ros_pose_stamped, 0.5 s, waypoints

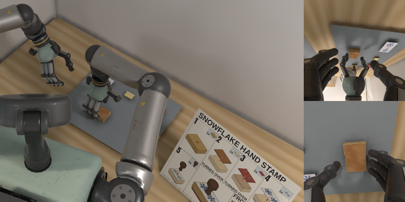R 566 30 57, -1 0 -100, -97 24 1, 59, tips 0 -39 145, 23 38 146, 0 37 146, -23 38 147. L 588 185 145, -10 -56 -82, 98 -19 1, 69, tips 0 44 145, 23 -43 146, 0 -42 147, -23 -42 147. Base. Camera -543 -383 1603, 61 12 -78, 32 -94 10
right_pose: {position: {x: 0.5655, y: 0.0300, z: 0.0570}, orientation: {x: 0.616, y: -0.787, z: -0.003, w: 0.003}}
right_gripper: {position: 0.0590}
right_thumb: {thumb_x: 0.0000, thumb_y: -0.0393, thumb_z: 0.1446}
right_index: {index_x: 0.0230, index_y: 0.0378, index_z: 0.1465}
right_middle: {middle_x: 0.0000, middle_y: 0.0374, middle_z: 0.1463}
right_ring: {ring_x: -0.0230, ring_y: 0.0381, ring_z: 0.1468}
left_pose: {position: {x: 0.5884, y: 0.1851, z: 0.1450}, orientation: {x: 0.739, y: 0.605, z: -0.226, w: 0.193}}
left_gripper: {position: 0.0690}
left_thumb: {thumb_x: 0.0000, thumb_y: 0.0443, thumb_z: 0.1454}
left_index: {index_x: 0.0230, index_y: -0.0425, index_z: 0.1464}
left_middle: {middle_x: 0.0000, middle_y: -0.0423, middle_z: 0.1468}
left_ring: {ring_x: -0.0230, ring_y: -0.0421, ring_z: 0.1468}
base: {forward: 0.0000, left: 0.0000, turn_left: 0.000}

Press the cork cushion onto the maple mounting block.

right_pose: {position: {x: 0.5868, y: 0.0240, z: 0.0492}, orientation: {x: 0.617, y: -0.787, z: -0.003, w: 0.003}}
right_gripper: {position: 0.0584}
right_thumb: {thumb_x: 0.0000, thumb_y: -0.0391, thumb_z: 0.1447}
right_index: {index_x: 0.0230, index_y: 0.0368, index_z: 0.1465}
right_middle: {middle_x: 0.0000, middle_y: 0.0373, middle_z: 0.1468}
right_ring: {ring_x: -0.0230, ring_y: 0.0376, ring_z: 0.1467}
left_pose: {position: {x: 0.5886, y: 0.1851, z: 0.1449}, orientation: {x: 0.739, y: 0.605, z: -0.226, w: 0.192}}
left_gripper: {position: 0.0684}
left_thumb: {thumb_x: 0.0000, thumb_y: 0.0441, thumb_z: 0.1455}
left_index: {index_x: 0.0230, index_y: -0.0428, index_z: 0.1464}
left_middle: {middle_x: 0.0000, middle_y: -0.0422, middle_z: 0.1471}
left_ring: {ring_x: -0.0230, ring_y: -0.0415, ring_z: 0.1468}
base: {forward: 0.0000, left: 0.0002, turn_left: 0.000}
